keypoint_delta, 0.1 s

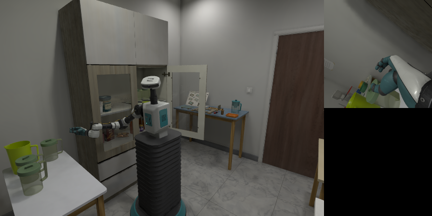R -843 541 1459, -88 -9 -46, -46 0 89, 44, tips 15 17 124, 24 76 125, 6 76 125, -10 40 66, -22 39 59. Base. Camera 1558, 0 23 97, 100 1 0

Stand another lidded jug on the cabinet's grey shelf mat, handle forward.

R481544533510503487500502493t500500500i500500500m500500500r500500500l500501499
